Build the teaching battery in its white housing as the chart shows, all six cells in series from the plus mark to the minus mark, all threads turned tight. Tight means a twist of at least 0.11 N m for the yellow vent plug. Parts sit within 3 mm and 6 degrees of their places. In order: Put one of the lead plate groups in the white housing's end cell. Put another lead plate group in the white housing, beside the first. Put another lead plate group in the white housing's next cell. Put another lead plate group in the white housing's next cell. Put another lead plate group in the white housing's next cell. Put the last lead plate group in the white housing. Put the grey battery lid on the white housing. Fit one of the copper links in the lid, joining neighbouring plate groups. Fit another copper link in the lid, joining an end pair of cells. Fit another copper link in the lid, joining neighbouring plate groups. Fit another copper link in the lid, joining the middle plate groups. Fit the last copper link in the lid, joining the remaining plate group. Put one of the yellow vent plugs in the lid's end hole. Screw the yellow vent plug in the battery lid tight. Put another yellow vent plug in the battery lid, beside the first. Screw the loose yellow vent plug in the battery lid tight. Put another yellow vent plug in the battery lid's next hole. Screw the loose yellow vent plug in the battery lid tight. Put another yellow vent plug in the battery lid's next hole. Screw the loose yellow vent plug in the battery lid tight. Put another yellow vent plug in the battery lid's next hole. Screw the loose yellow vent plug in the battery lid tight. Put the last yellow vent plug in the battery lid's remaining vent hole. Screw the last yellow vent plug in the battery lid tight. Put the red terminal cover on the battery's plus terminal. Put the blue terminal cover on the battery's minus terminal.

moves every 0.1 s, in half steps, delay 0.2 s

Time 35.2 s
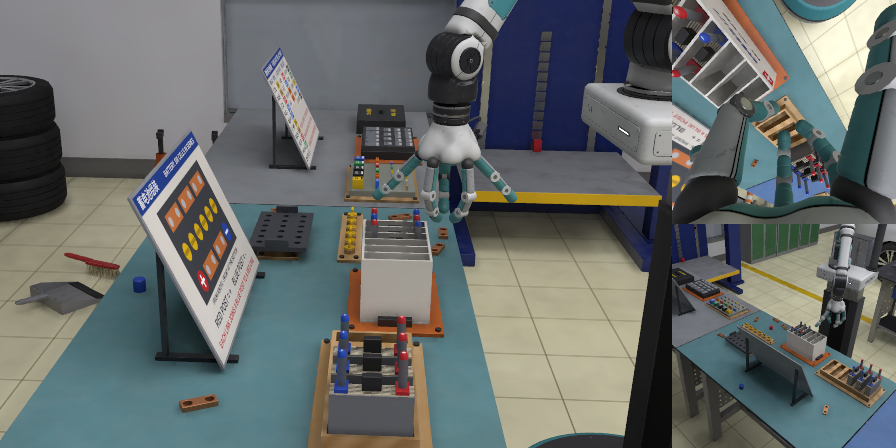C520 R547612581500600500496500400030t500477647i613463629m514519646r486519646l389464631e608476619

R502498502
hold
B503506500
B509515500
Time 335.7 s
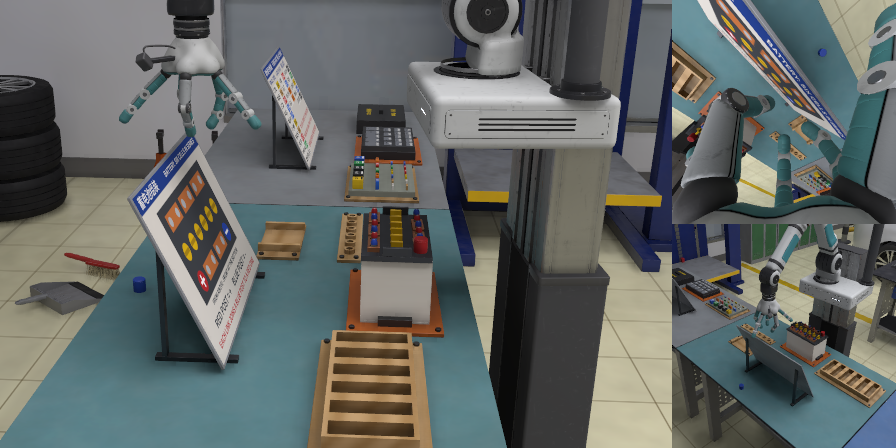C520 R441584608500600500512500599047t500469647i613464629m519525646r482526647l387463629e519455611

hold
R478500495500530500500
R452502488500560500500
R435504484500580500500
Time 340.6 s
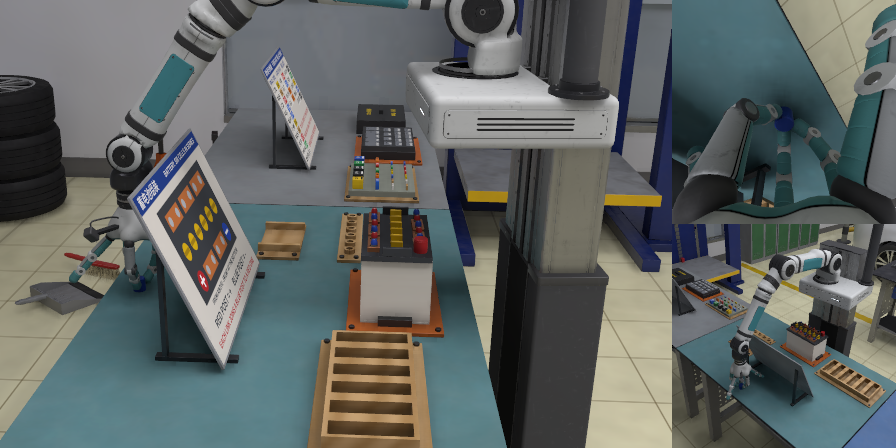C520 R408663622500600500504500600018t500482646i610464632m511514646r491514646l390464632e473521618

R502494502t500515492i494502505m492490494l506502505
R500468502i494502505l506502505
R494438502i494502504r507488493l506502504
R480410501i494502504m492490493
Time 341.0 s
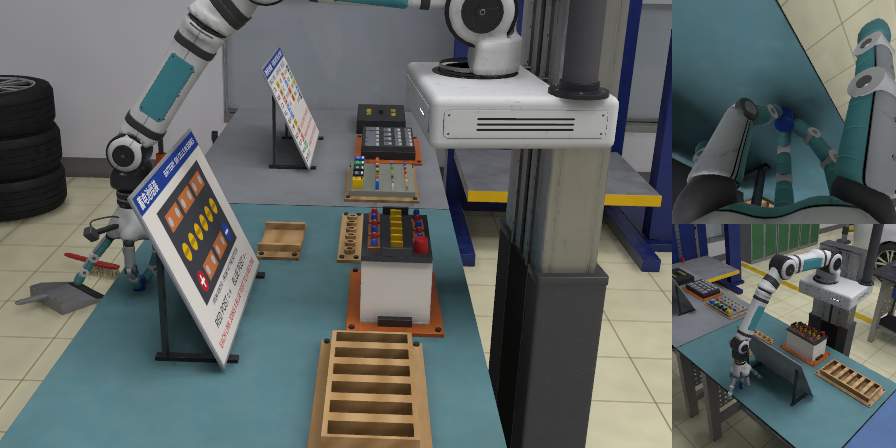C520 R408660622500600500504500600018t500483646i603467638m510514646r491514646l397466638e473519618

R470394501
R462384501i495501503l504502503
R460382503r508488492l505502503
R460382503
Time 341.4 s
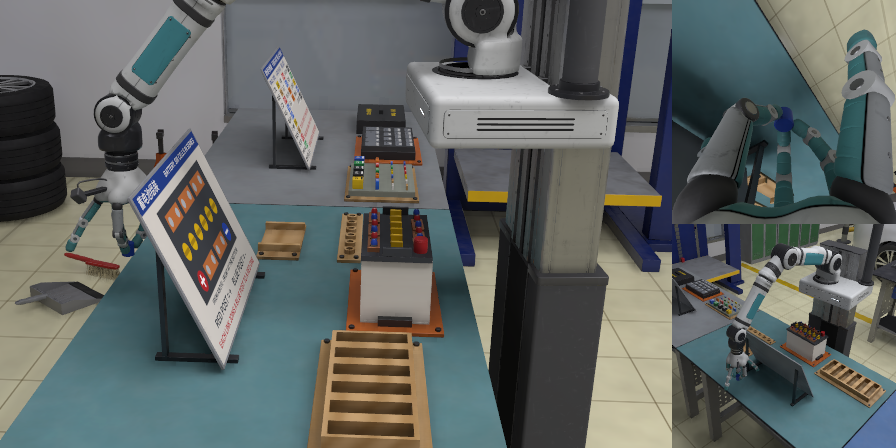C520 R402638622500600500504500600018t500483646i596469642m510514646r490513646l402468641e477506617

R460384503i498501501l502500501
R460384503l502500501
R460382503
R460382503
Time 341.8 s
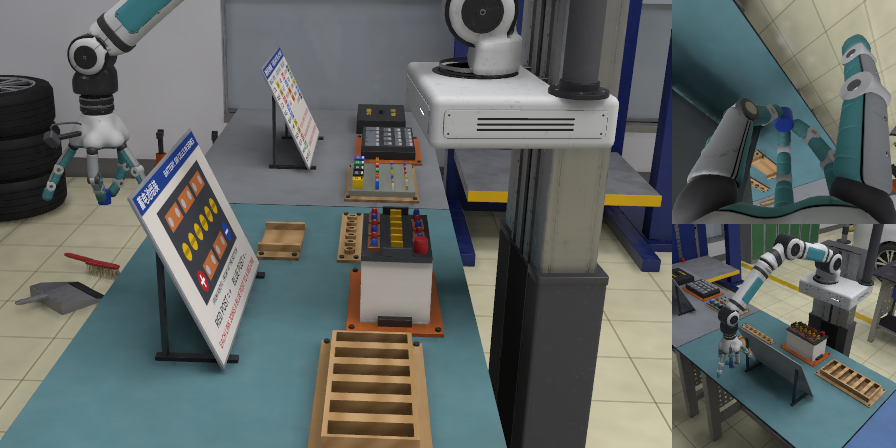C520 R392613622500600500504500600018t500483646i593470644m510514646r490513646l406469643e480497617

R464384505500498500500t500515491i499501500
R486390510500490500500
R511402518500482500500i498501501m493490493
R551438528500472500500i497501501
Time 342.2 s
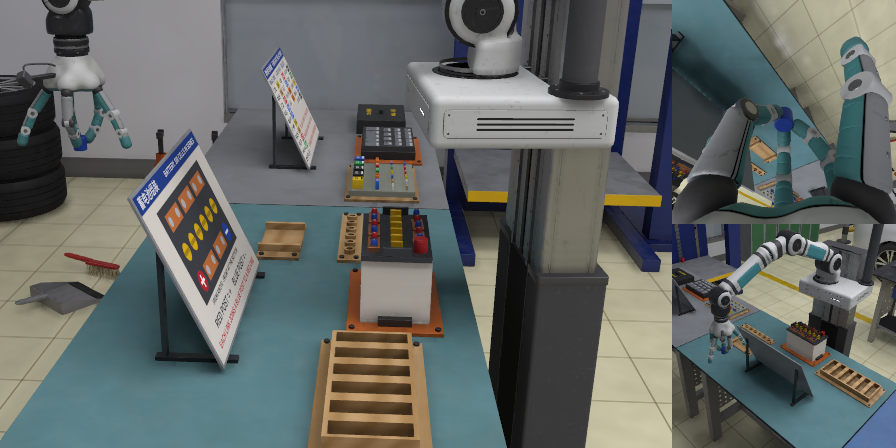C520 R385588623500600500501500600018t500483646i592471644m510514646r490513646l408470644e482492617

R583476533500464500500
R601496535500458500500
R605498538500456498500
R593498533500462498500
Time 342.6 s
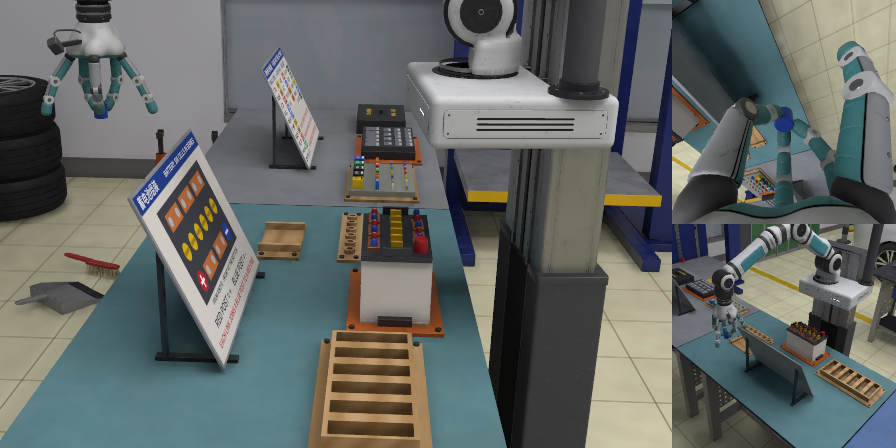C520 R401580630499600500475500597018t500483646i589472645m510514646r490514646l408470644e494476619

R569500524500472498500
R542500513500484498500
hold
R504498502
